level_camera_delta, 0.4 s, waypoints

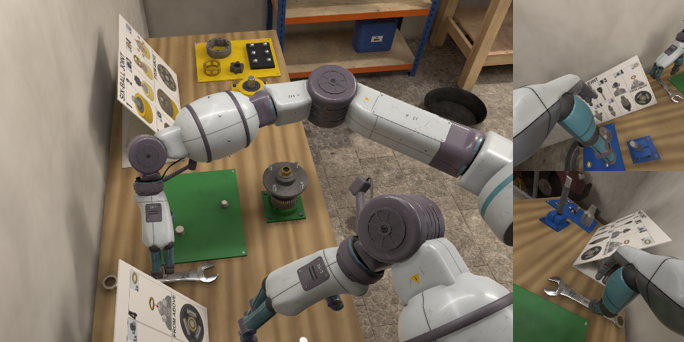R -205 968 576, -3 100 -5, 12 -5 -99, 49, tips 21 23 153, 30 93 155, 6 93 155. L 62 698 311, 0 100 0, 96 0 30, 119, tips 21 14 152, 30 -130 154, 6 -130 154. Base. Camera 1876, 1 76 66, 100 -1 0

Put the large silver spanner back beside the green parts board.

R535427510500501500501t500500500i500500500m500500500 L500500500500500500500 B500500500
